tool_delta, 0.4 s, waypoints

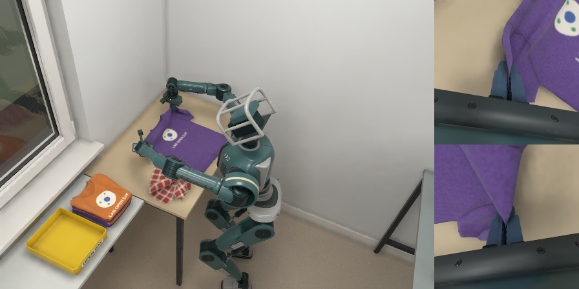R -157 1590 1886, 1 100 6, -90 -1 43, 3. L -286 1591 1548, -6 72 69, 100 5 3, 3. Base. Camera 1649, 5 70 71, 100 -7 0

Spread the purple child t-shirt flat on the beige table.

R501520522508499500503 L491486520500499500502 B500500500
